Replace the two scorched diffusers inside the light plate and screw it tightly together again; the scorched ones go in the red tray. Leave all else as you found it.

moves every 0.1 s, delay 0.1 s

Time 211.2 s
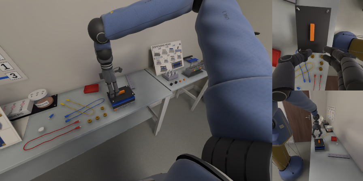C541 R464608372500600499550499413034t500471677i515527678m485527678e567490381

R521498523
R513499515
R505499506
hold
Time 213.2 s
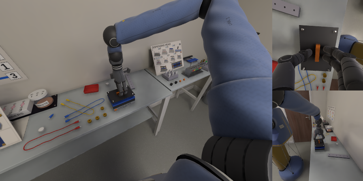C541 R473616383500600500550500413034t500471677i515527678m485527678e576496382

Rt500505500m500495500
Rt500505500i500495500m500495500
R499499498500499500500t500505500i500495500m500495500
Rt500505500i500495500m500495500
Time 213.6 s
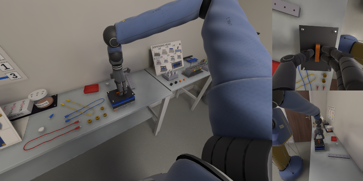C541 R473616383500600500550500413022t500477677i515521678m485521678e576496382

Rt500505500i500495500m500495500
Rt500505500i500495500m500495500
Rt500501500i500495500m500495500
Ri500499500m500495500
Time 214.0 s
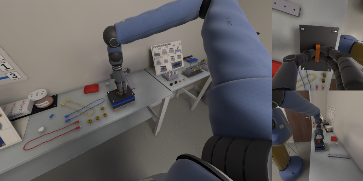C541 R473616383500600500551500414011t500482677i515516678m485516678e576496382

Rt500505498i500498499m500498499
Rt500511495i500494497m500495497
Rt500516494i500490496m500491496
Rt500516494i500489496m500489496
Rt500515494
Rt500514494
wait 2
R499495499
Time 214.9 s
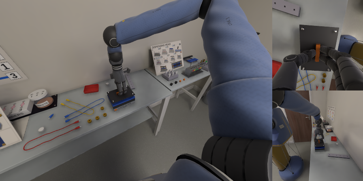C541 R473616383500600500551500414009t500484676i515515678m485515678e576496382

R498492499
R498490498
R499488499
R499485501
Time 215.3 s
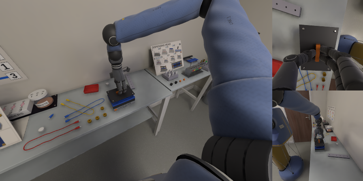C541 R472614383500600500551500414009t500484676i515515678m485515678e576495382

R496484505
R490487517
R484491529e485496501
R481495536
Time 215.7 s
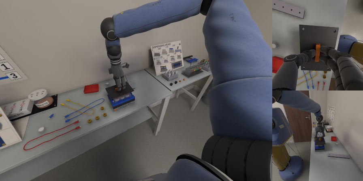C541 R471608385500600500551500414009t500484676i515515678m485515678e574493381

R479497537
R479499537501500500500
R480500537
R481504536e474506505
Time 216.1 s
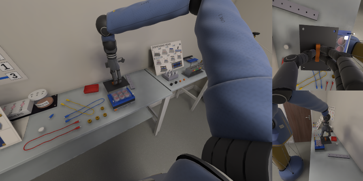C541 R462607404500600499551499414009t500484676i515515678m485515678e564493382

R482510533e475509505
R488523521e482517508
R495537508e491524510
R499541501e495526511
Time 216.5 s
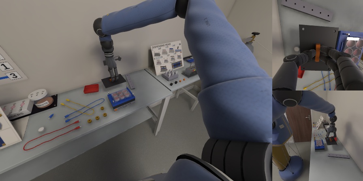C541 R455613418500600499551499414009t500484676i515515678m485515678e554497385

R500541498e497526510
R500534498
R500525498
R500516498
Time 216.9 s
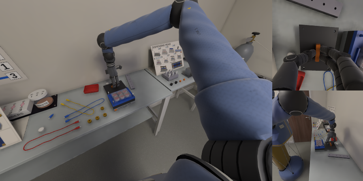C542 R454631418500600499551499414009t500484676i515515678m485515678e552507389

R500511498
R499506498
hold
hold
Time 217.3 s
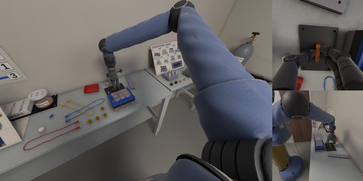C541 R454637418500600500551500414009t500484676i515515678m485515678e552511390

R500497499
hold
hold
R499499499
R499501499
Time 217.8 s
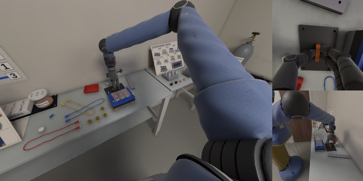C541 R454637418500600500551500414009t500484676i515515678m485515678e552511390

R499502499t500513495m500488495
R500502499
R500501498t500507498i500494498m500494498
R500498498t500501500i500500501m500500501
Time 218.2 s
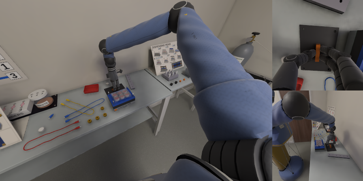C541 R454638418500600500551500414009t500484676i515515678m485515678e552512390

Rt500499500i500502500m500502500
Rt500498500i500503500m500503500
Rt500497499i500504499m500504499
Rt500492500i500508500m500508500
